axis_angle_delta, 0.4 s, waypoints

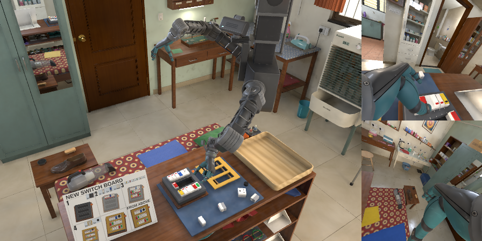R 586 39 652, 0 0 -100, 100 0 0, 96, tips 15 -12 123, 21 106 124, 4 106 125, -13 107 122. L 300 479 139, 62 47 -63, 60 -80 0, 39, tips 15 -9 124, 15 -84 125, 6 -44 74, -10 -40 66. Base. Camera 221 1667 1380, 12 -81 -58, -99 -16 0

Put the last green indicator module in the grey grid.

right position: 0.0 0.0 0.0
left position: 0.0 0.0 0.0; gripper: 3.9; thumb: 0.0 0.0 0.0; index: 0.0 0.0 0.0; middle: 0.0 0.0 0.0; ring: 0.0 0.0 0.0
base: 0.0 0.0 4.8
